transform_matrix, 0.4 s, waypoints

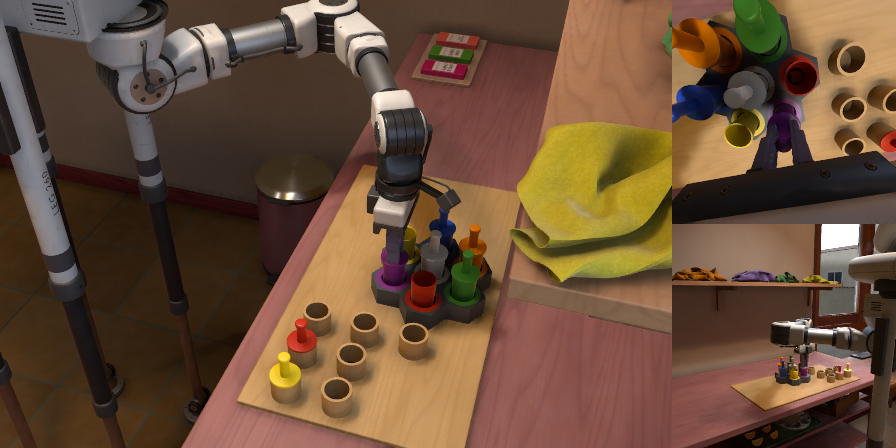R 695 -42 101, 1 0 -100, 1 -100 0, 17. Base. Camera 895 -938 888, -25 74 -62, 95 32 0
matrix: 1.000 0.006 0.011 0.695 0.006 -1.000 -0.002 -0.042 0.011 0.002 -1.000 0.101; gripper: 0.017
base: 0.000 0.000 0.000

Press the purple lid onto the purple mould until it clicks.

matrix: 1.000 0.006 0.002 0.695 0.006 -1.000 -0.005 -0.042 0.002 0.005 -1.000 0.100; gripper: 0.029
base: 0.000 0.000 -0.001
